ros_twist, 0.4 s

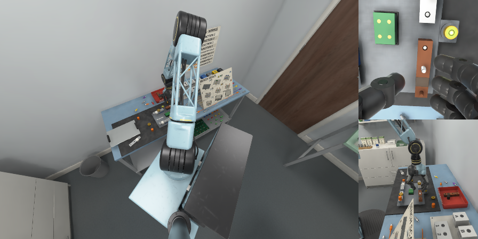R 445 -506 117, 0 1 -100, 87 -49 0, 34, tips 0 -30 176, 30 28 178, 0 28 178, -30 28 178. Base. Camera -24 139 968, 28 -50 -82, -87 -49 0

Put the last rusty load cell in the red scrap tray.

twist: {linear: {x: 0.004, y: -0.017, z: 0.000}, angular: {x: 0.00, y: 0.00, z: 0.00}}
gripper: {position: 0.035}
thumb: {thumb_x: 0.000, thumb_y: 0.000, thumb_z: 0.000}
index: {index_x: 0.000, index_y: 0.000, index_z: 0.000}
middle: {middle_x: 0.000, middle_y: 0.000, middle_z: 0.000}
ring: {ring_x: 0.000, ring_y: 0.000, ring_z: 0.000}
cmd_vel: {linear: {x: 0.000, y: 0.000}, angular: {z: 0.000}}
